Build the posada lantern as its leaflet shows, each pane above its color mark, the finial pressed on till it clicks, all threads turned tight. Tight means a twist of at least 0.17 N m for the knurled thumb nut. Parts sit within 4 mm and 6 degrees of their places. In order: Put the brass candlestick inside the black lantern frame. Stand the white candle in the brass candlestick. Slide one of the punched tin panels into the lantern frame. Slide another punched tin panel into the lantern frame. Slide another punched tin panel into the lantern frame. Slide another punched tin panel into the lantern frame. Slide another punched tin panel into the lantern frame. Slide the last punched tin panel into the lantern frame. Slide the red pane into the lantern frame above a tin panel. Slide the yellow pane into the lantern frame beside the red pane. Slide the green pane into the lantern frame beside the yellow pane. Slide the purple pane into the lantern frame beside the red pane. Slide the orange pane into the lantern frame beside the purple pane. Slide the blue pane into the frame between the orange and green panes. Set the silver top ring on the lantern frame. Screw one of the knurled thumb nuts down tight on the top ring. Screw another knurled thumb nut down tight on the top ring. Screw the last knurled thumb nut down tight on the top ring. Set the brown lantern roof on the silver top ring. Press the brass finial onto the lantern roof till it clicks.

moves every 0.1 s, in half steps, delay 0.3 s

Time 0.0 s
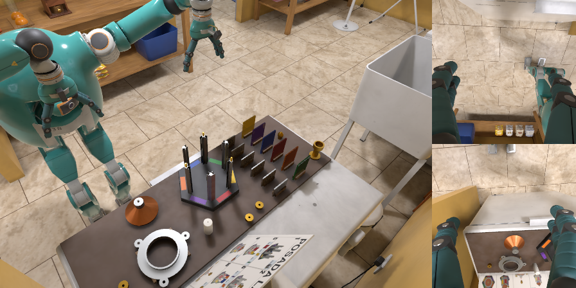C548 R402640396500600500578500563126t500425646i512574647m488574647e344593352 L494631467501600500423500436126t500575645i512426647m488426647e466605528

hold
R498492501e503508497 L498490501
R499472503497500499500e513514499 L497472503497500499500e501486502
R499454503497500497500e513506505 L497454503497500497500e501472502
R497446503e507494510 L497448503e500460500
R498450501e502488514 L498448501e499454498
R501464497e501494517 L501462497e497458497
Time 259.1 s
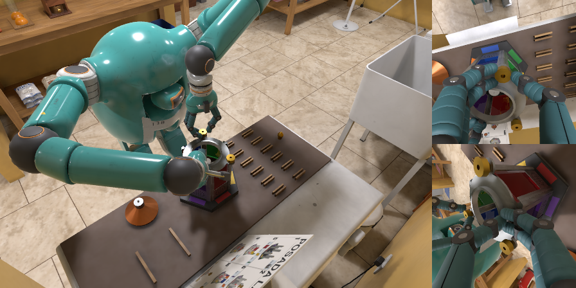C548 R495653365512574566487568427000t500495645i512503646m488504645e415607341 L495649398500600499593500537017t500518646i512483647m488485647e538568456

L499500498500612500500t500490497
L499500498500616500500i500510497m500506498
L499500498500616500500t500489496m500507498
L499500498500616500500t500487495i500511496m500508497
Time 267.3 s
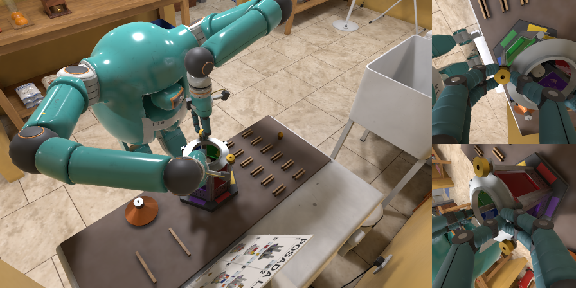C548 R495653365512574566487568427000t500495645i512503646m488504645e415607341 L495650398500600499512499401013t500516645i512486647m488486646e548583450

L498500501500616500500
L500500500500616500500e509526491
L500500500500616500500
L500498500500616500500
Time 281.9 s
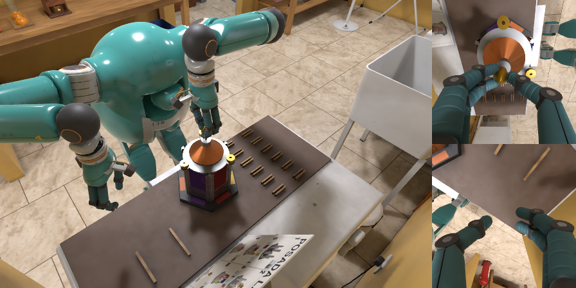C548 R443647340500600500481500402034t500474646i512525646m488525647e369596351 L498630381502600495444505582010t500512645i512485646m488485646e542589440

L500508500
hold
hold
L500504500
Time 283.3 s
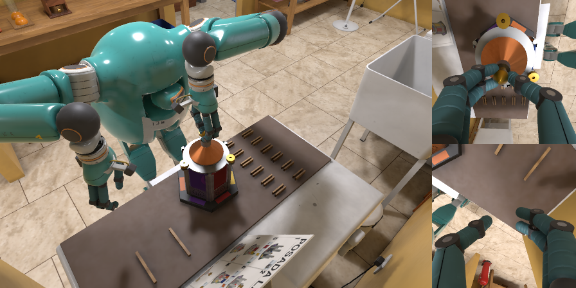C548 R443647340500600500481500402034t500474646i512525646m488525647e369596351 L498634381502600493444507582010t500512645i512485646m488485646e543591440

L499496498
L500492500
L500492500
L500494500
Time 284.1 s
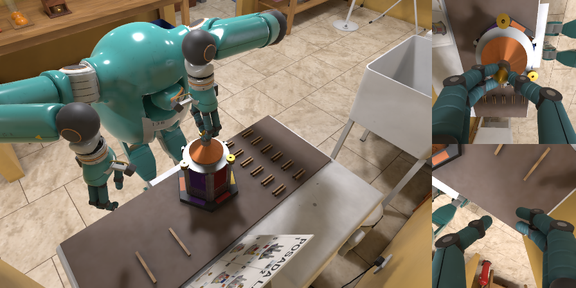C548 R443647340500600500481500402034t500474646i512525646m488525647e369596351 L498633381502600494444506582010t500512645i512484646m488485646e543590440

L500504500
L500506500
L500506500
hold
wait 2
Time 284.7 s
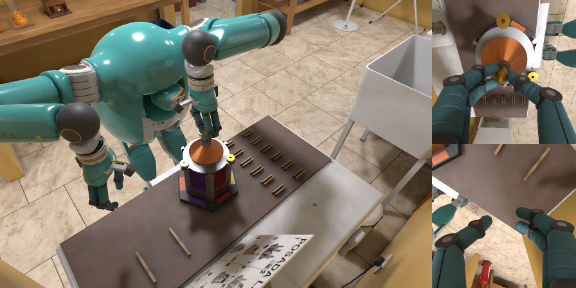C548 R443647340500600500481500402034t500474646i512525646m488525647e369596351 L498634381502600494444506582010t500512645i512484646m488485646e543591440

Lt500484492i500513495m500513495
L500498500t500499500i500501500m500501500
Lt500501500i500499500m500499500
Lt500502500i500497500m500497500
Lt500503499i500497499m500497499
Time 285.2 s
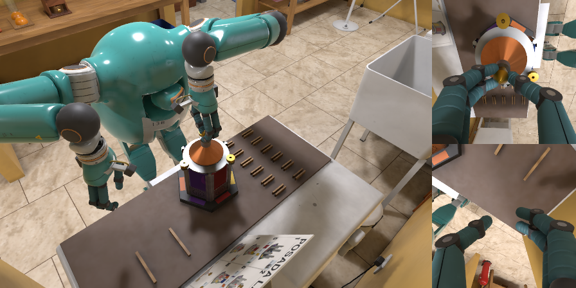C548 R443647340500600500481500402034t500474646i512525646m488525647e369596351 L498634381502600494444506582012t500513645i512484647m488484647e543591440

L500494500t500509500i500492500m500492500
L500472500t500519500i500483500m500483500
L506454504t500522500i500480500m500480500
L533464529i500486500m500486500
L563490557503500501500t500509500e553494559
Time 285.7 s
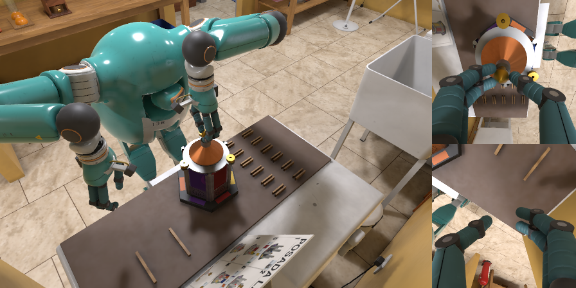C548 R443647340500600500481500402034t500474646i512525646m488525647e369596351 L498632381502600495444506582024t500519645i512478647m488479647e542590440

L581518573504500500500
L586538578505500502500
L586548579
L586548579504500500500
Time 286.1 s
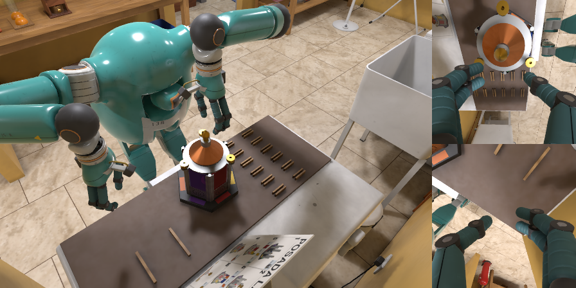C548 R443647340500600500481500402034t500474646i512525646m488525647e369596351 L506627389502600495444505582059t500539645i512462647m488463647e551588451

L586546579504500500500
L586544579505500502500e543526604
L586538578
L581532573503500501500
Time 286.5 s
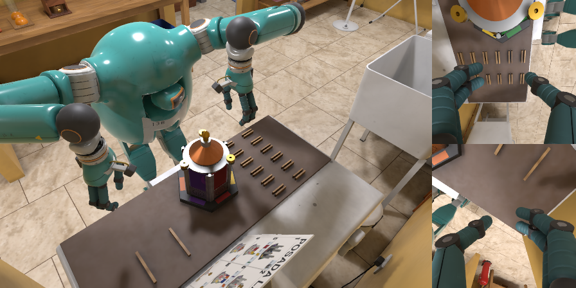C548 R443647340500600500481500402034t500474646i512525646m488525647e369596351 L525637406501600498444503583060t500539645i512462647m488463647e565597471

L564522559
L545510541
L522502521
hold
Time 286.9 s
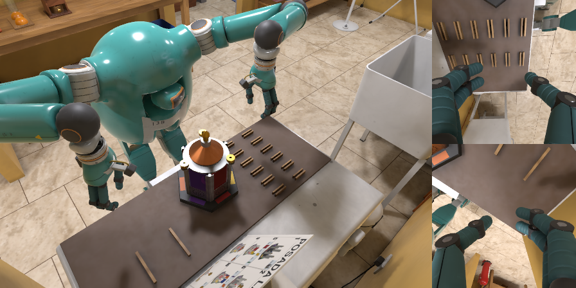C548 R443647340500600500481500402034t500474646i512525646m488525647e369596351 L543645423500600499444501583060t500539645i512462647m488463647e571601492

hold
hold
hold
hold
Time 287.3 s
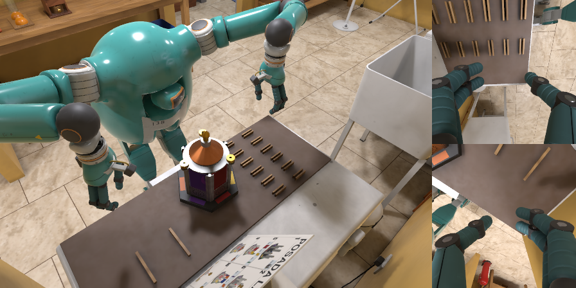C548 R443647340500600500481500402034t500474646i512525646m488525647e369596351 L547646427500600500444500583060t500539645i512462647m488463647e571601496

hold
hold
hold
hold
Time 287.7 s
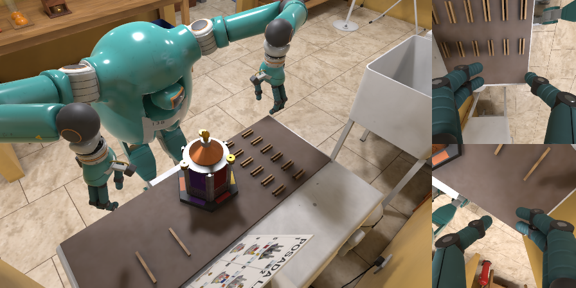C548 R443647340500600500481500402034t500474646i512525646m488525647e369596351 L547646427500600500444500583060t500539645i512462647m488463647e571601496

hold
hold
hold
hold
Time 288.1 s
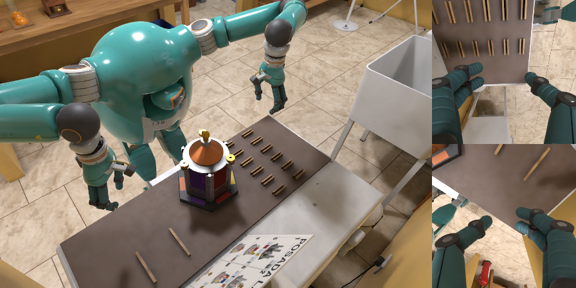C548 R443647340500600500481500402034t500474646i512525646m488525647e369596351 L547646427500600500444500583060t500539645i512462647m488463647e571601496

done
